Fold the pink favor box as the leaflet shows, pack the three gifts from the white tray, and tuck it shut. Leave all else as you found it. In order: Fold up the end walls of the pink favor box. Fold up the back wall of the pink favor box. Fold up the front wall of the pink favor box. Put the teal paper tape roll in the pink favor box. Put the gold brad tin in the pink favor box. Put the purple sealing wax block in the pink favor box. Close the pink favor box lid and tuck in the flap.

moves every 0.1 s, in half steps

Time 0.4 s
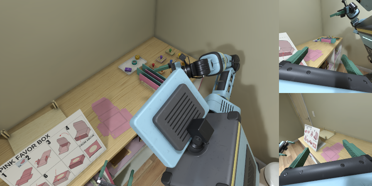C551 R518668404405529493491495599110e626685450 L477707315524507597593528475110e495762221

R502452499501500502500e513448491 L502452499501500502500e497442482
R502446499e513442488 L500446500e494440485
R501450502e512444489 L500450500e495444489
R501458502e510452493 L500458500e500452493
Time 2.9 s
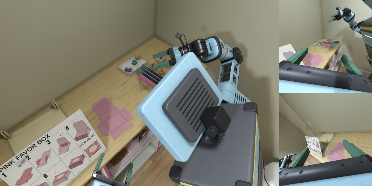C551 R514655421405531494505533594110e626678452 L476687315524507597592528475110e496736215

R468552538459510488500e459560518
R461560528457508485500e449560515
R455564516458506484500e438564513
R448574503457504479500e425568510
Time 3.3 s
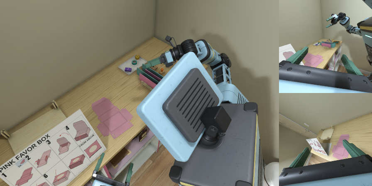C551 R506667427408538489515559579110e615691456 L476687315524507597593528475110e496736215

R441576487461502477500e418562506
R436578467464500474500
R433578450467498472500
R434578434472496468500
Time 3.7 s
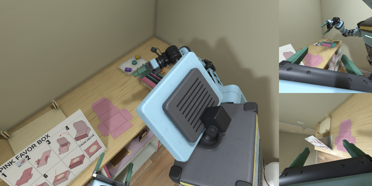C551 R492684420417550476528575560110e595704456 L477687315524507597592528475110e496735215

R437574420476496468500
R440570408482494466500e391518476
R446566399490492465500e392504470
R454562393497494465500e391498463
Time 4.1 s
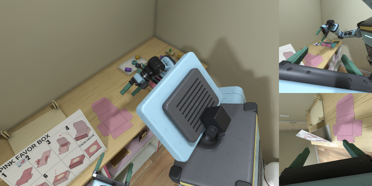C551 R479700401433565465545573551110e571708451 L476687315524507597592528475110e496736215

R463558388502494466500e394492456
R471554390509494469500e399484453
R479550397514496472500e406476450
R486546403519498476500e413472445
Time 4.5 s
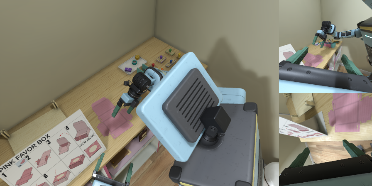C551 R473712378451581467558558557110e549705441 L476687315524507597592528475110e496736215

R492542414523500478500e420468442
R496538424526500481500e429466440
R499534434527500486500e439466443
R501530444527502490500e447466445
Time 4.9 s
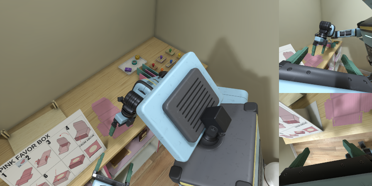C551 R471720361464592484565538566110e534698428 L476687315524507597592528475110e496736215

R503526456527504493500e454468447
R503520463526504496500e462468451
R503518470525504497500e468470456
R501512477522502499500e474474462
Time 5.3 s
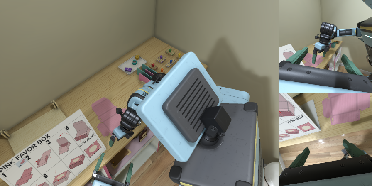C551 R472725353467594503569521569110e525691417 L476687315524507597592528475110e496735215

R500512483518502501500e481482467
R499506488514502502500e486484473
R501504492511502502500
R502504496
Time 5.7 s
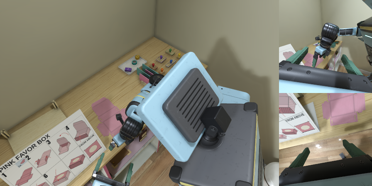C551 R472727350467593514570514570110e521688412 L476687315524507597592528475110e496736215

R500500497503500500500
R500500500
hold
hold
hold
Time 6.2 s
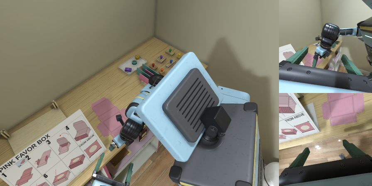C551 R472727349467593516570513571110e521687411 L476687315524507597592528475110e496736215

B500498500
B501495499
B501490498
B502485497
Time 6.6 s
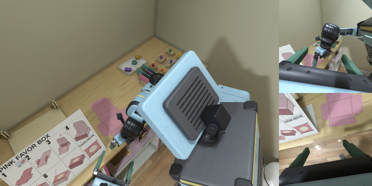C551 R473727352467593516570513570110e522687413 L477687318525507597592528474110e496736217

B502480496
B503476495
B503473495
B504470495
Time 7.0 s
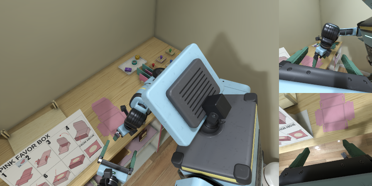C551 R477727364467593516571513569110e526688423 L481687330526507596592528473110e498736228

B504466494
B504464493
B504463493
B504463493
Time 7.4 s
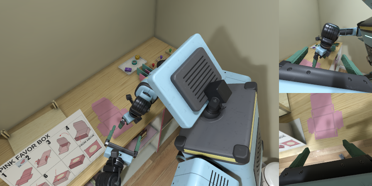C551 R482727382467593517572513568110e533688439 L486687347528507596591528471110e501736244

B505463493
B505463493
B504464493
B504466493
